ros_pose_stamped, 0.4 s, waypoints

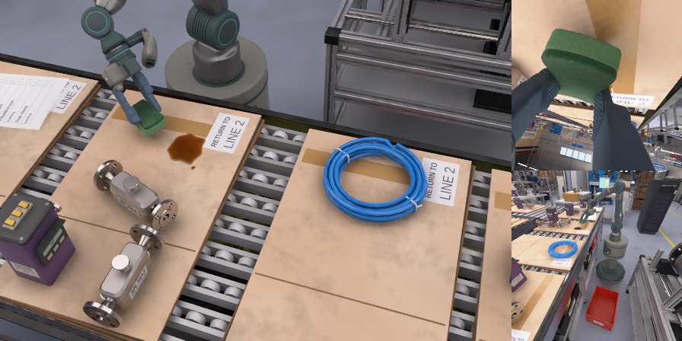R 352 -286 988, 64 23 -73, -33 95 1, 47. Camera 1456 -448 1975, -61 23 -76, 42 91 -6
pose: {position: {x: 0.3521, y: -0.2863, z: 0.9878}, orientation: {x: -0.152, y: 0.918, z: 0.064, w: 0.361}}
gripper: {position: 0.0466}

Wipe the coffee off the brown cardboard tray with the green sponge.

pose: {position: {x: 0.3700, y: -0.2857, z: 0.9878}, orientation: {x: -0.011, y: 0.930, z: 0.005, w: 0.368}}
gripper: {position: 0.0454}
